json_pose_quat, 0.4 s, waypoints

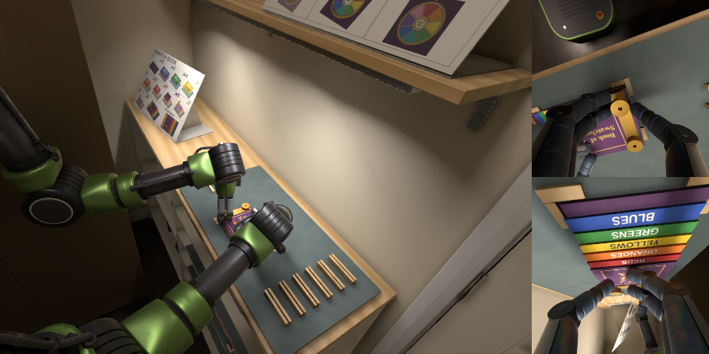R 561 115 937, -4 67 -74, -100 -6 1, 15, tips 0 -16 145, 12 16 147, -12 16 147. L 502 191 932, 1 -1 -100, 35 94 -1, 24, tips 0 22 145, 12 -20 147, -12 -19 147. Camera 263 -350 1527, 44 66 -61, 87 -48 11
{"right": {"position": [0.561, 0.115, 0.937], "rotation": [0.245, -0.677, 0.642, 0.263], "gripper": 0.015, "thumb": [0.000, -0.016, 0.145], "index": [0.012, 0.016, 0.147], "middle": [-0.012, 0.016, 0.147]}, "left": {"position": [0.502, 0.191, 0.932], "rotation": [0.006, 0.178, 0.984, -0.005], "gripper": 0.024, "thumb": [0.000, 0.022, 0.145], "index": [0.012, -0.020, 0.147], "middle": [-0.012, -0.019, 0.147]}}

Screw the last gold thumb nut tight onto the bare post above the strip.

{"right": {"position": [0.561, 0.116, 0.933], "rotation": [0.245, -0.678, 0.642, 0.262], "gripper": 0.016, "thumb": [0.000, -0.017, 0.145], "index": [0.012, 0.017, 0.148]}, "left": {"position": [0.503, 0.191, 0.932], "rotation": [0.000, -0.009, 1.000, -0.001], "gripper": 0.018, "thumb": [0.000, 0.017, 0.144], "index": [0.012, -0.016, 0.146], "middle": [-0.012, -0.016, 0.146]}}
